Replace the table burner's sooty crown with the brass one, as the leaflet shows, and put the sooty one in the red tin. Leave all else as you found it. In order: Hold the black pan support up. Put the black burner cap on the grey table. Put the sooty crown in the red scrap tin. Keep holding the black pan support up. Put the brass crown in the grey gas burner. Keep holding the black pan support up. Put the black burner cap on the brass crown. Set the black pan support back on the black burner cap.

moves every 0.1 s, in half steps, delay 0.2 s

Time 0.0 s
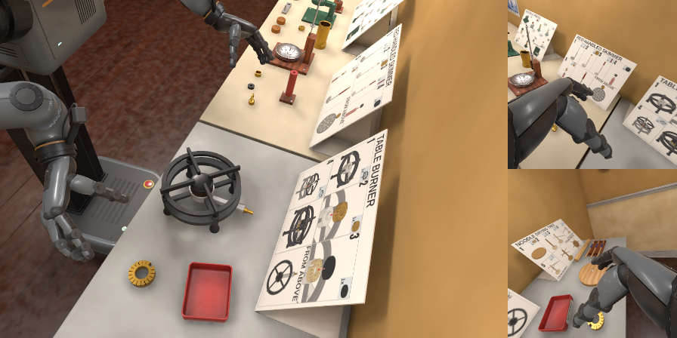C552 R448644323572564475467501406096t517487622i529606624m506607625r482607621e340598331 L512639450535565432416489446096t517513622i529394624m506393625r482393621e456601555

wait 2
Lr501511502
Lr504542495
Lr505563468
Lr504552450
Lr501524456
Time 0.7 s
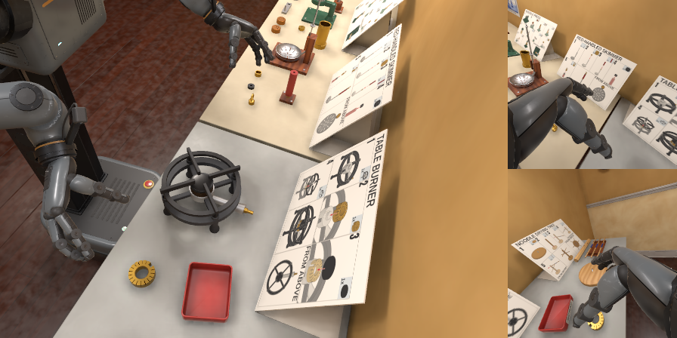C552 R448644323572564475467501406096t517487622i529606624m506607625r482607621e340598331 L512639450535565432416489446096t517513622i529394624m506393625r485422621e456601555

hold
Lr500501493
Lr500499495
Rm500498500 Lr500499496
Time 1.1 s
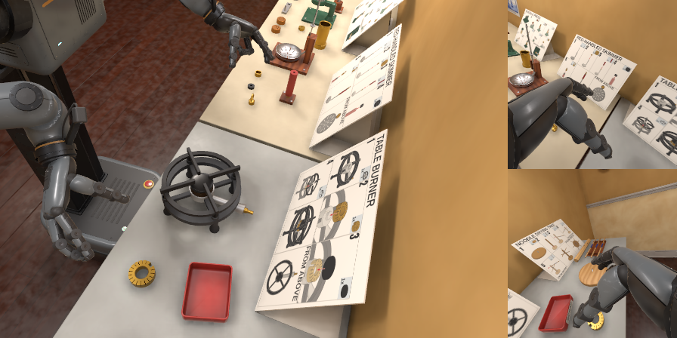C552 R448644323572564475467501406096t517487622i529606624m506607625r482607621e340598331 L512639450535565432416489446096t517513622i529394624m506393625r487460571e456601555

Rm500481499r501490501
Rm500456486r504458495
Ri500499500m500445464r505437468
Rm500458457r504448448
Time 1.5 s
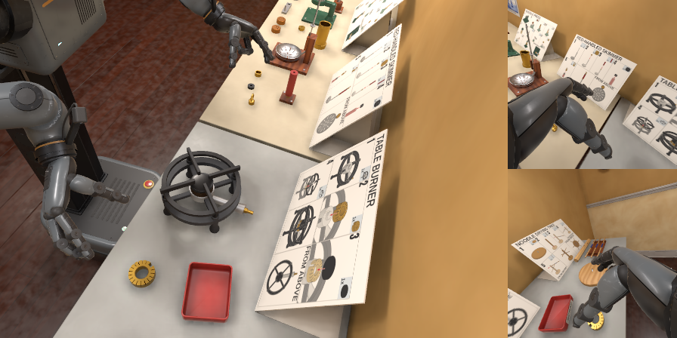C552 R448644323572564475467501406096t517487622i529606624m506595624r483600622e340598331 L512639450535565432416489446096t517513622i529394624m506393625r487459567e456601555

Rm500481469r501476454
hold
Rm500499494r500500492
Ri500499501m500500495 Lt500499500
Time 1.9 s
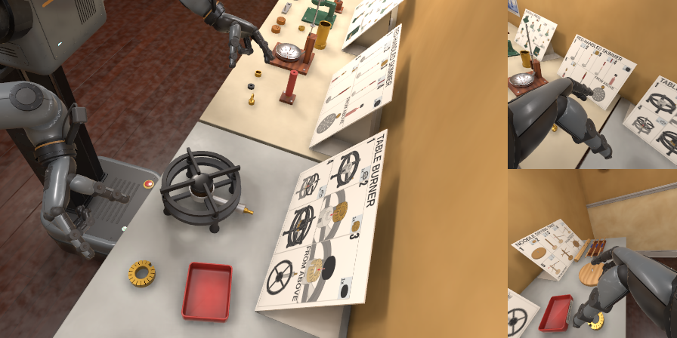C552 R448644323572564475467501406071t517487622i529605624m506544581r487540571e340598331 L512639450535565432416489446096t517513622i529394624m506393625r487460567e456601555

R511508502502498499500t500506502i499489502 L494504487503500501500t500494502i499506501m500506500
R532522505504494499500t500511502i498484502 L485510467506500501500t500489502i499511501m500512500
R551536507507492500500t500512501i499487500 L478514447507502503500t500486502i499511501m500512500
R564546509510490500500t500511500i500497499 L474518430509502503500t500489500i499512500m500512500
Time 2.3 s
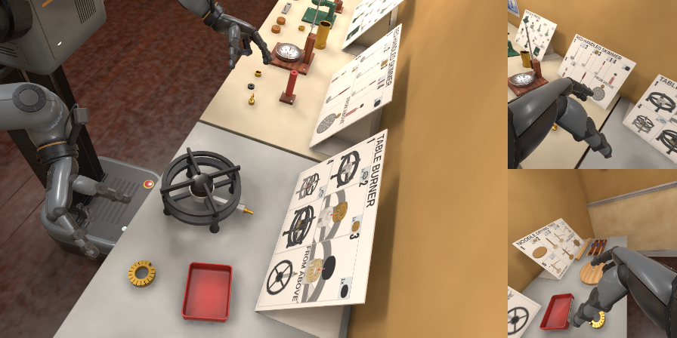C552 R449645324573564477468502405065t517490623i528598625m506544575r487540567e341597331 L511639448535566433416489446096t517510623i529398625m506396625r487460567e457602554

R566546511510490500500t500503500i500499500 L470520424512502504500t500491499i499512500m500512500
R555536506507490500500t500501500i500499500e565486485 L465522417512502504500t500492499i499511500m500512500
R541524503506492498500t500502500e525532490 L459522412513502505500t500488500i499511500m500512500
R521514505 L454520405515504504500t500488500i499512500m500512500e549504384
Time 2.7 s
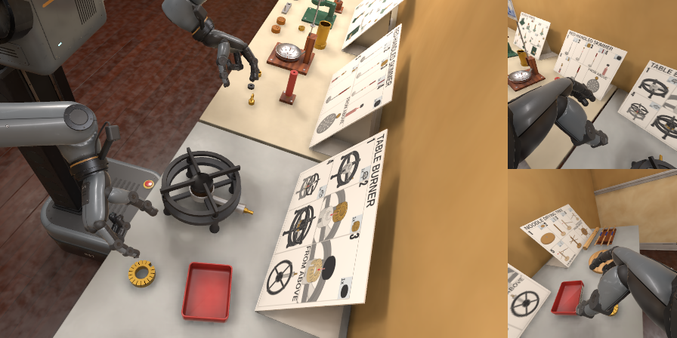C552 R463654326574565486475507403049t517501624i528590625m506544575r487540567e359588325 L504644433532572438416491447065t517495624i527414625m506413625r487460567e468610540

R504506502503498501500 L456520404514504503500t500489500i499512500m500512500e545470382
L458522407513502505500t500491500m500511500e537450377
L459522409513502505500t500491500i499506500m500505500e525446377
R501498502 L459524409513504505500t500501500i500502500e510446377
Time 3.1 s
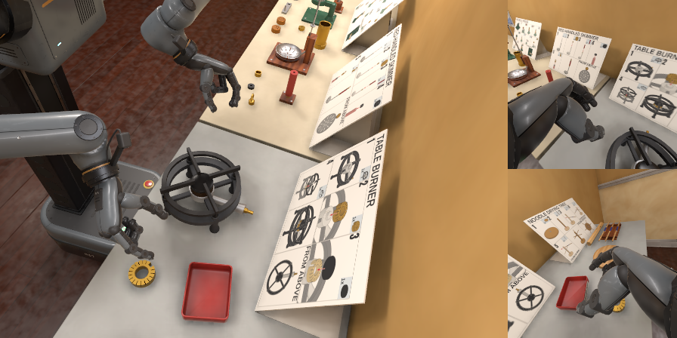C552 R467657326575566490477510403046t517503624i527588625m506544575r487540567e362594323 L494649412528579445415495448037t517482624i526428625m506428625r487460567e478611515

L458526410513504505500t501491498i499508498m500506498r500500499e496446377
L460528413513502505500t500498500i500501500m500502500r500501500e483472386
L465532424512502504500t500493499i500504499m500503499r500500499e476500405
L476540451509502503500t499503501i500498501m500498501r500500501
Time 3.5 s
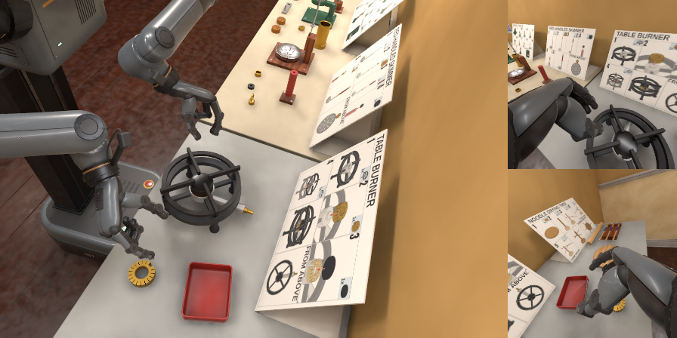C552 R467657326575566490478510403046t517503624i527588625m506544575r487540567e362593323 L485655393525585454414498449024t517475623i525435624m506434624r487460566e480599487

L489538476504502502500t499500500i500498500
L497520492
Lt500499500i500499500
hold
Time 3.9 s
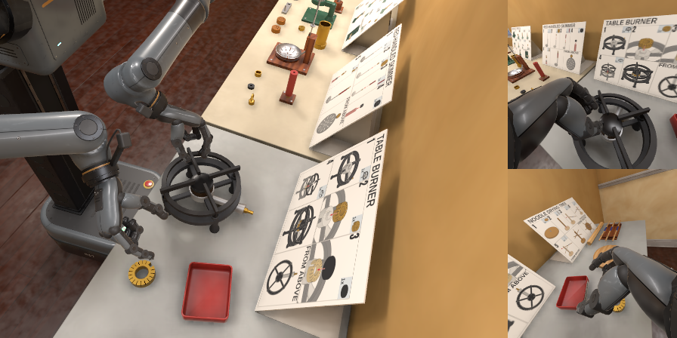C552 R467657326575566490478511403046t517503624i527588625m506544575r487540567e362593323 L481663383523588459413499450024t517474623i525433624m506433625r487460567e476601472

hold
hold
hold
L501520504
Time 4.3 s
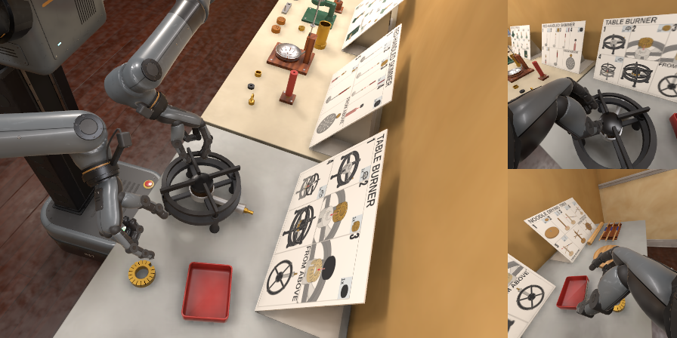C552 R467657326575566490478510403046t517503624i527588625m506544575r487540567e362593323 L481663383523588458413499450024t517473623i525433625m506433625r487460567e475601472

L499540506503502501500
L498548504
L499546503
L499536503
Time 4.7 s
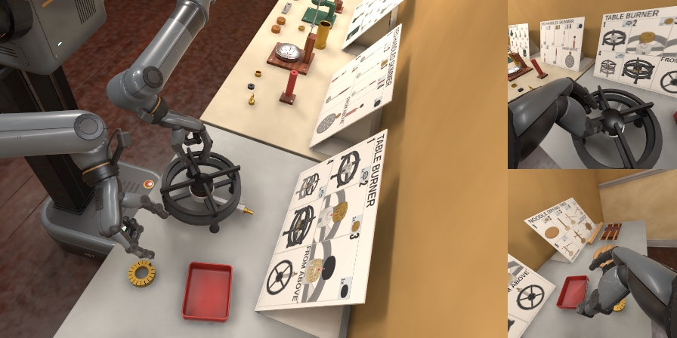C552 R467657326575566490478510403046t517503624i527588625m506544575r487540567e362593323 L481669384522589459413499451024t517473623i525433625m506433625r487460567e475603472

L498522501
L500510500
hold
hold
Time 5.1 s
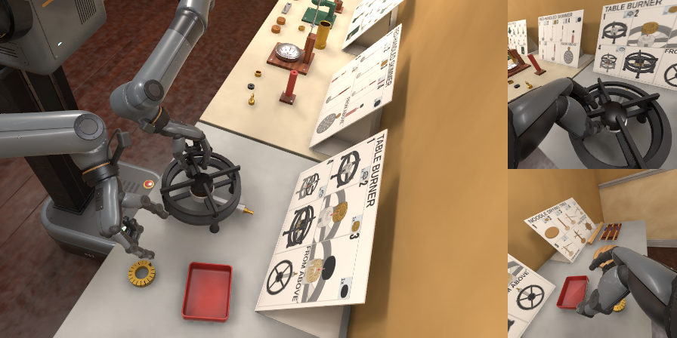C552 R467657326575566490478510403046t517503624i527588625m506544575r487540567e362593323 L481675384522588459413499451024t517473623i525433625m506433625r487460566e474606471

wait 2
Lt500498500i500502500m500503500
Lt500496500i500505500m500505500
Lt500496500m500505500
Lt500496500i500505500m500505500
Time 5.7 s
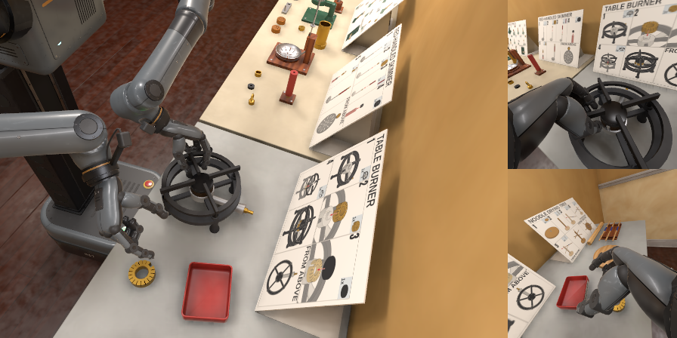C552 R467657326575566490478510403046t517503624i527588625m506544575r487540567e362593323 L481675384522589460413500451022t517472623i525434625m506434625r487460566e474606471

Lt500497500i500505500m500505500
Lt500497500i500505500m500505500
Lt500496500i500505500m500505500
Li500505500m500501500
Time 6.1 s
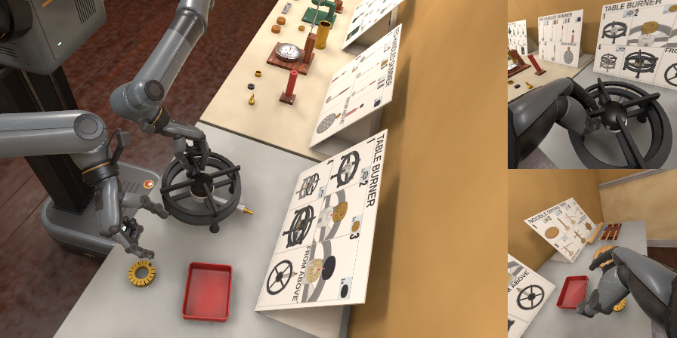C552 R467657326575566490478510403046t517503624i527588625m506544575r487540567e362593323 L481675384522589460413500451011t517468623i525440625m506441625r487460566e474606471

Lt500496500i500500499
Lt500496500i500500499
Lt500499500i500502499m500502499
Lt501489496i499509498m500508497r500500499
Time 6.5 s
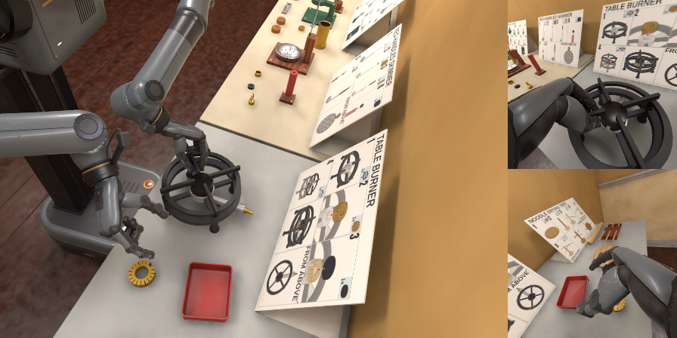C552 R467657326575566490478510403046t517503624i527588625m506544575r487540567e362593323 L481675384522589460413500451006t517464624i524442625m506442625r487460566e474606471

Lt503476490i499516495m500514493r500500497
Lt505467483i498520491m500518490
Lm500516491r500500497
L497502499i498519491r500500497
hold
Lr500500497
hold
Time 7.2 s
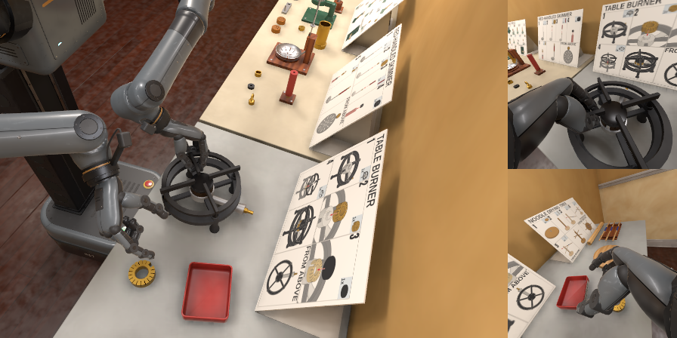C552 R467657326575566490478510403046t517503624i527588625m506544575r487540567e362593323 L481675384522589459413499451000t517461623i524444625m506445624r487459561e474606471

L497500499497500499500
L498498501493500500500i498520491r500499497
L498494501489500502500
L498486501489500502500
L499476503491500501500
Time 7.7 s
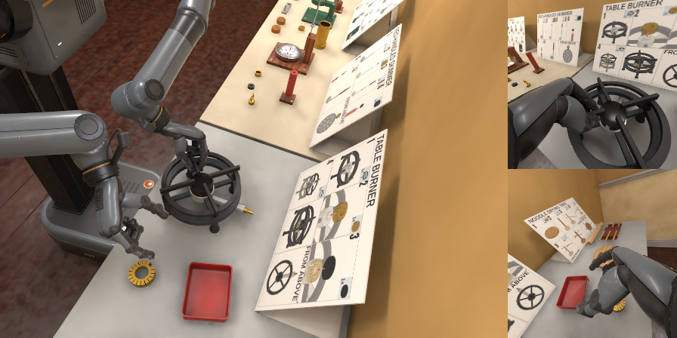C552 R467657326575566490478510403046t517503624i527588625m506544575r487540567e362593323 L480675384522587456413497451000t516461623i524444625m506445624r487458558e475606472

L502460506
R498500504 L510450515496500498500e511478524
R503502522 L525450536e516480545
R509506545499500503500 L540460558
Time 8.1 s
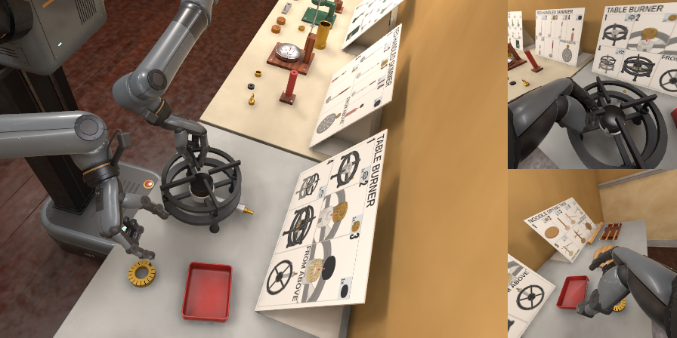C552 R467657326575566490478510403046t517503624i527588625m506544575r487540567e362593323 L481670385520586453413494452000t516462623i524444625m506445624r486458556e476605475

R516512569499500506500 L547474569497502499500
R519516589501500504500 L549482571
R521516595501500504500e567594510 L549488571499502498500
R521518597501500504500e587566511 L547492569499504498500
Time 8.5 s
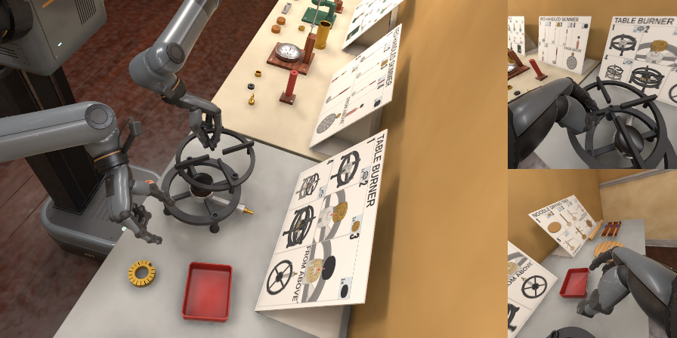C552 R470660338573568490477510403046t517503624i527589625m506544575r487540567e366605323 L490663397520585452412494453000t516462623i524444625m506446624r486458556e480600488

R521516597501500504500e599544514 L547496569
R521514597499500506500e607534521 L549498571
R521514595500500507500e607526529 L547504572499502498500
R520512593e603520534 L545508569
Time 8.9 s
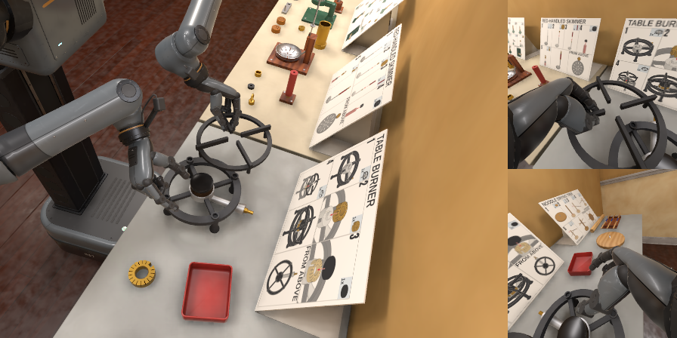C552 R475663359571570490477509403046t517503624i527589625m506544575r487540567e384621325 L501663412519585452411494455000t516462623i524444625m506446624r486458556e481596506

R516506576502498503500e586504531 L537510557
R510502556502498503500e578474522 L528510544497502499500t507468483m500514492r500499500
R504500527e547472512 L514506524
R499500506501500502500e515488504 L505498507498500497500
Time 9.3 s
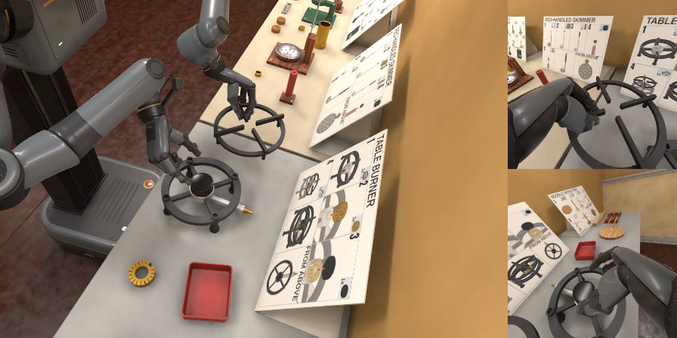C552 R480666378568572491477509403046t517503624i527589625m506544575r487540567e406625332 L510666426518586451411494456000t516462623i524444625m506446624r486458556e479594520

R497500499
hold
hold
hold
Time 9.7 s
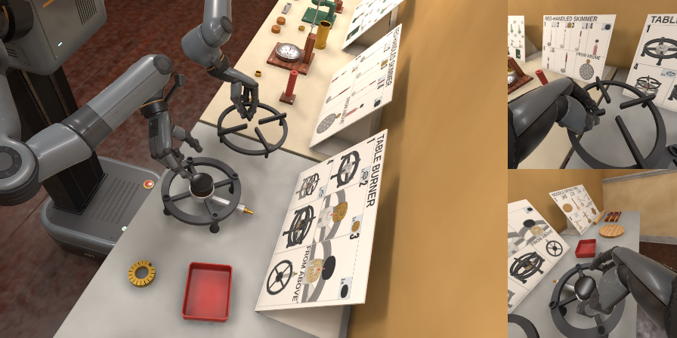C552 R480666380568573491477509403046t517503624i527589625m506544575r487540567e412621333 L512667427518585451410494456000t516462623i524444625m506446624r486457555e478594523

hold
L498494501
R497498499 L497492499
R496498501
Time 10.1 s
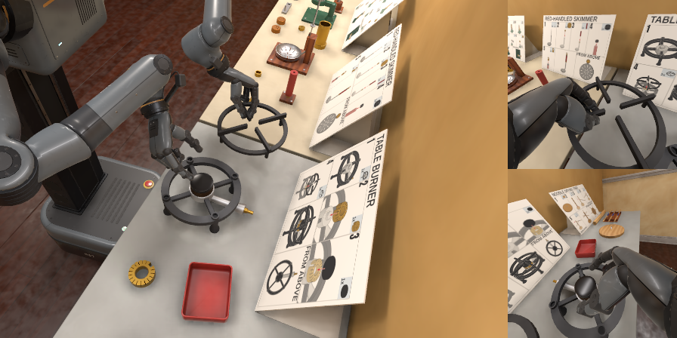C552 R480666380568573491477509403046t517503624i527589625m506544575r487540567e412621333 L512667427518585451410494456000t516462623i524444625m506446624r486457555e478594523

hold
hold
hold
R508512487e501490497
R519526475e504476495
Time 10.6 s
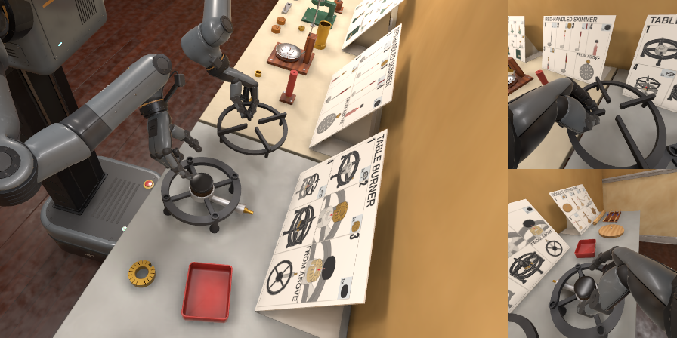C552 R480666380568573491477509403046t517503624i527589625m506544575r487540567e412621333 L512666427518585451410494456000t516462623i524444625m506446624r486457555e478594523

R522538475500502500500e511476498 L498494501
R516546481e516480501
R508542490e514488503
R499528496e511494505
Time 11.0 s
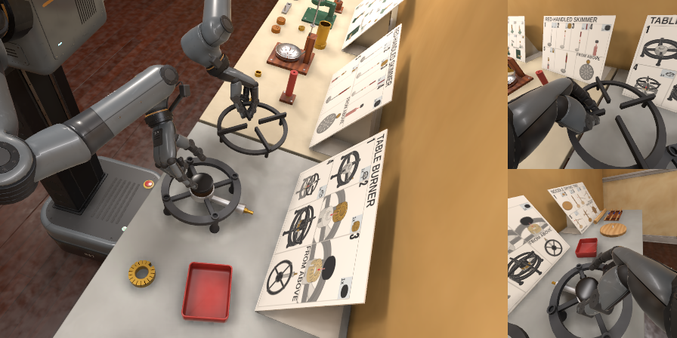C552 R483671376567573491476509403046t517503624i527589625m506544575r487540567e413618332 L512666427518585451410494456000t516462623i524444625m506446624r486457555e478594523

R497514499e504500502
hold
hold
hold
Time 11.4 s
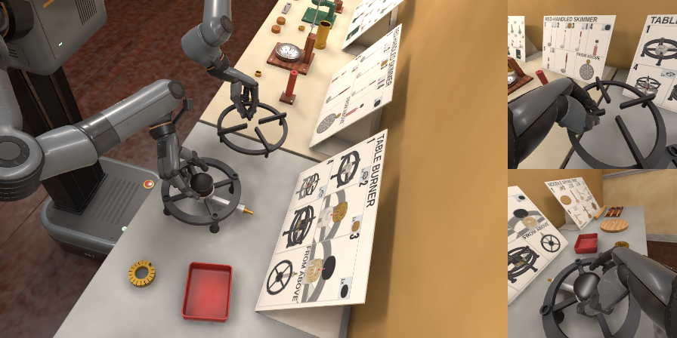C552 R484678374568573490476509403046t517503624i527589625m506544575r487540567e415616333 L512666427518585451410494456000t516462623i524444625m506446624r486457555e478594523

hold
Rt500504500i500495500
hold
Rt500504500i500495500
Rt500503500i500495500
Rt500503500i500495500 Lt507467483i498521491m500513493
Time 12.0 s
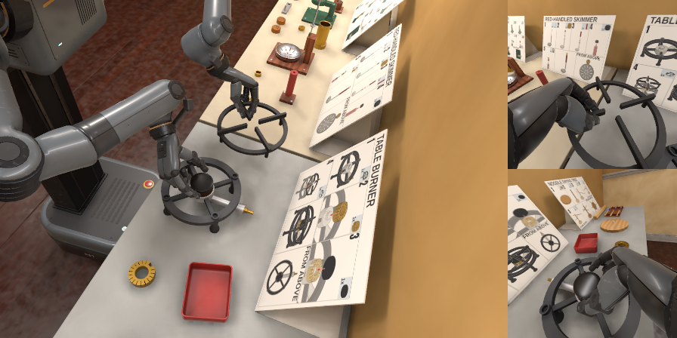C552 R484678374567573491476509403042t517506624i527585625m506544575r487540567e415616333 L512666427518585451410494456000t516462623i524444625m506446624r486457555e478594523

Ri500495500
Rt500503500i500495500
Ri500501500
Ri500496500
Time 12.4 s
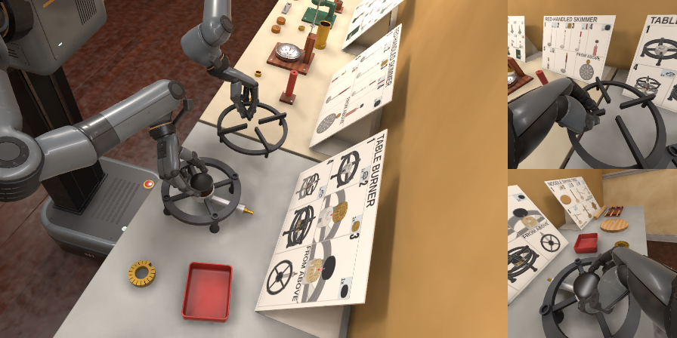C552 R484678374567573490476509403036t517509624i527580625m506544575r487540567e415616333 L512666427518585451410494456000t517462623i524444625m506446624r486457555e478594523

Rt500509500i499490499m500500497r500500498
Rt501515499i499483497r500500497
Rt501516499i499483497m500500497r500500497
R498494501t501518498i499482497m500500497r500500497
R498482501m500500497r500500497e506482498
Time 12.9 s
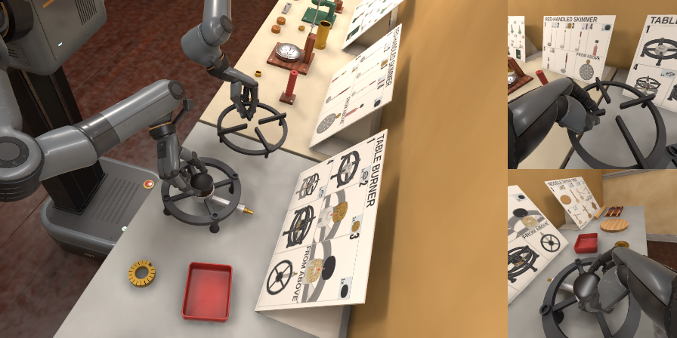C552 R484678374567573491476509403034t517511624i526578625m506544572r487540565e415616333 L512666427518585451410494456000t517462623i524444625m506446624r486457555e478594523

R489470495m500500497r500500497e504462492
R472464483497502499500t504517498m500500497r500500497e495446482
R445468480e488440482
R418476486500504500500m500500497r500501497e487434485
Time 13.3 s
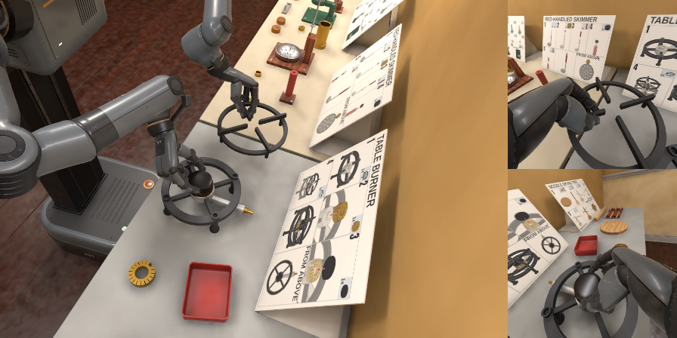C552 R483674373567573490476509403033t515511624i526578625m506544569r487540561e416612332 L512666427518585451410494456000t517462623i524444625m506446624r486457555e478594523

R403488489500506500500e488442489
R400500488500506500500m500500497e488452489
R404514481500506500500m500501498r500501499e488462493
R414530469e491470497
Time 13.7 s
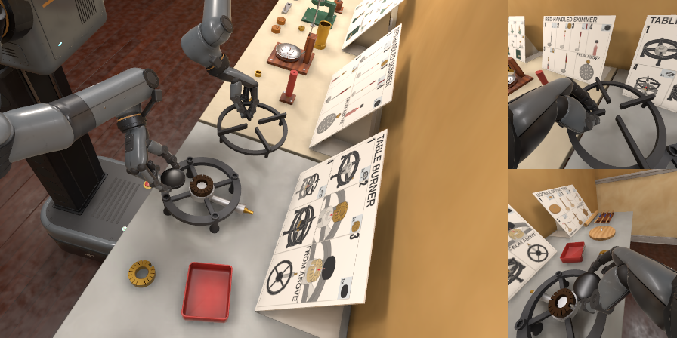C552 R465670370567573488474509404033t516511624i526578625m506544565r487541558e413599328 L512666427518585451410494456000t517462623i524444625m506446624r486457555e478594523

R433546456500504500500e496476501 L498494501
R462560444500506500500t504517498r500501499e505482504
R493566440499506503500e508494504
R516566438499506503500e503504501
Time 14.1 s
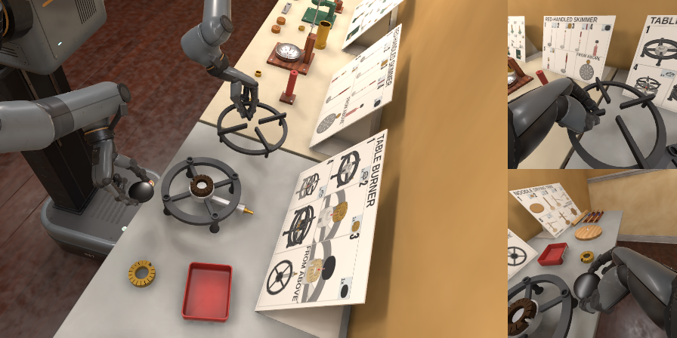C552 R449678362568572486471509405033t516511624i526578625m506545564r487542557e410591327 L512666427518585451410494456000t517462623i524444625m506446624r486457555e478594523

R525554449
R521542464 Li498521490m500512494
R513528479500502500500
R504520492
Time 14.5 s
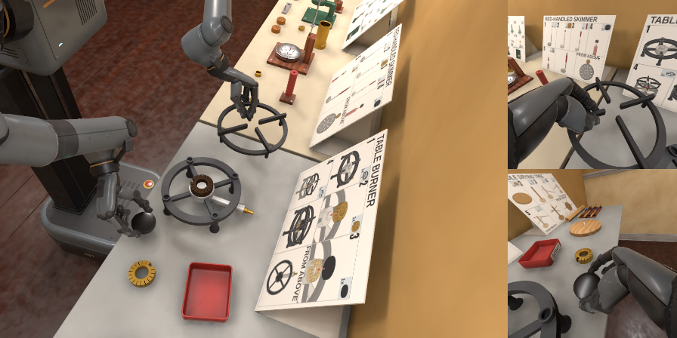C552 R452692350567573484468509406034t517511624i526578625m506545564r486542556e411592328 L512666427518585451410494456000t517462623i524444625m506446624r486457555e478594523

R500514500
hold
hold
hold
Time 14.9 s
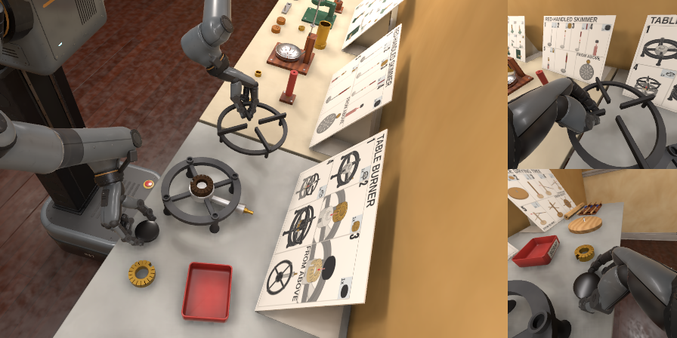C552 R453696348566573484467509406034t517511624i526578625m506545564r486542556e413595328 L512666427518585451410494456000t517462623i524444625m506446625r486457555e478594523

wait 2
Rt501509500i499491499
R500498500t500499500i500499500
Ri500501500
R498496501t500499500i500502500
Rt500499500i500502500
R498494501t500498500i500502500
R495478503t500493500i501509500m500499504r500499504
